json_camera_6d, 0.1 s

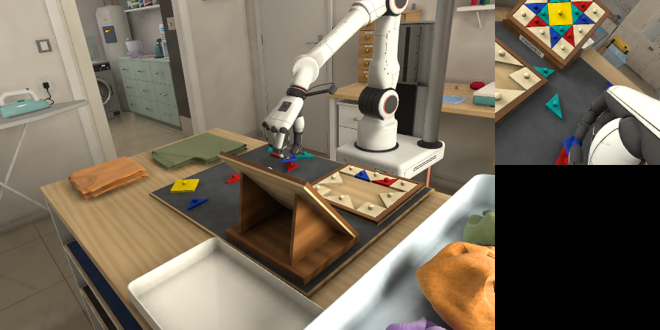R 138 -25 1154, 10 91 41, -68 36 -63, 0, tips 24 50 154, 26 80 157, 9 63 94, -15 59 84, -31 58 76. Base. Camera 510, -10 -91 -40
{"arm": {"position": [0.138, -0.025, 1.154], "rotation": [0.722, 0.213, -0.658, -0.683, 0.365, -0.633], "gripper": 0.000, "thumb": [0.024, 0.050, 0.154], "index": [0.026, 0.080, 0.157], "middle": [0.009, 0.063, 0.094], "ring": [-0.015, 0.059, 0.084], "little": [-0.031, 0.058, 0.076]}, "base": [0.000, 0.000, 0.000]}

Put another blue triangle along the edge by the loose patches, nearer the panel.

{"arm": {"position": [0.148, -0.019, 1.139], "rotation": [0.643, 0.249, -0.724, -0.759, 0.336, -0.558], "gripper": 0.000, "thumb": [0.025, 0.052, 0.154], "index": [0.026, 0.078, 0.156], "middle": [0.009, 0.062, 0.095], "ring": [-0.015, 0.059, 0.084], "little": [-0.030, 0.058, 0.076]}, "base": [0.000, 0.000, 0.000]}
